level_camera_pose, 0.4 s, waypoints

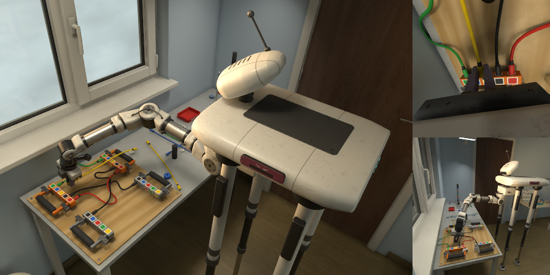R -538 1068 1038, -17 98 14, 78 22 -59, 12. Base. Camera 1155, 4 60 80, 100 -7 0
R365767510483598514578522441012 B500500500

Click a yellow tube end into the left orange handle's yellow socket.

R365772510483598514578522441000
